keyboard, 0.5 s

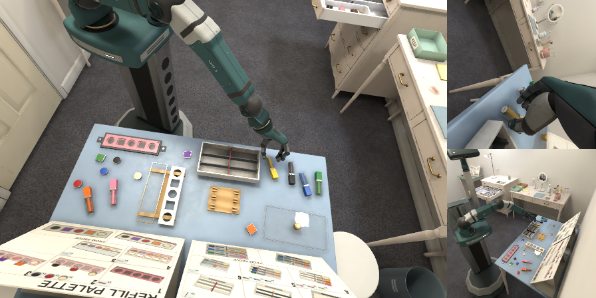R 246 761 384, -1 90 -44, 100 0 -2, 35, tips 15 22 124, 21 72 126, 4 72 125. Base. Camera 1599, 8 88 47, 100 -9 0

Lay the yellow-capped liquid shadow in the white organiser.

> f17 z2 thumb 1 -2 1
